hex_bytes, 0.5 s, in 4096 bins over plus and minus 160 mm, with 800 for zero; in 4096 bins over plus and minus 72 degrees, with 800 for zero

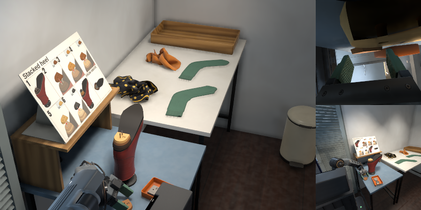R -111 1129 1098, 78 61 -14, 17 1 99, 72. Base. Camera 1159, 1 53 84, 100 -1 0

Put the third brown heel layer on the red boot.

7CA7B671086B9D196F3CD800800800
